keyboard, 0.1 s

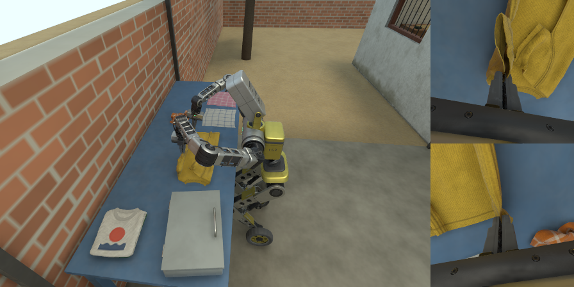R -169 939 1310, -17 98 2, -98 -18 11, 3. L -202 863 956, -7 100 1, 99 7 -12, 3. Base. Camera 1013, -1 65 76, 100 1 0

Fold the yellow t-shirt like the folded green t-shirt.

R> d5 f1 j2 x2 L> d13 f2 s1 j1 x3
